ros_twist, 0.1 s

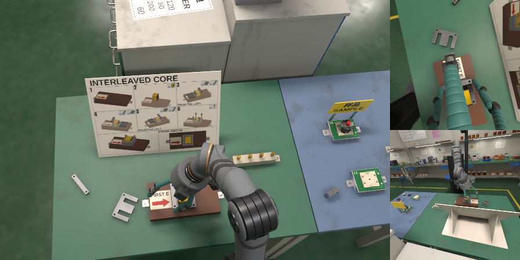R 462 -191 865, 29 29 -91, 93 -30 20, 98. Base. Camera 211 92 2088, 23 -38 -89, -79 -61 5

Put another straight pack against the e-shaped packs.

twist: {linear: {x: -0.017, y: -0.006, z: -0.009}, angular: {x: 0.00, y: 0.00, z: 0.00}}
gripper: {position: 0.086}
cmd_vel: {linear: {x: 0.000, y: 0.000}, angular: {z: 0.00}}
